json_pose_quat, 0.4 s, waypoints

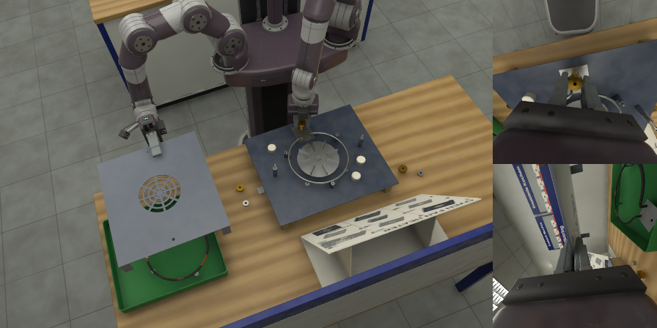R 358 -475 215, 99 12 6, 5 1 -100, 8. L 287 -2 110, 0 1 -100, 27 96 1, 27. Base. Camera 1088 -286 1277, -51 5 -86, 22 97 -7
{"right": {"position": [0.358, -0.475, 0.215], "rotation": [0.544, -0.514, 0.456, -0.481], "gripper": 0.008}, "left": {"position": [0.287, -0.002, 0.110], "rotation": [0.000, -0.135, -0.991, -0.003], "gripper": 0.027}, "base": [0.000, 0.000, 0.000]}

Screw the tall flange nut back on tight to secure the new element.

{"right": {"position": [0.358, -0.475, 0.216], "rotation": [0.549, -0.509, 0.450, -0.486], "gripper": 0.000}, "left": {"position": [0.287, -0.001, 0.110], "rotation": [0.002, -0.576, -0.818, -0.003], "gripper": 0.000}, "base": [0.000, 0.000, 0.001]}
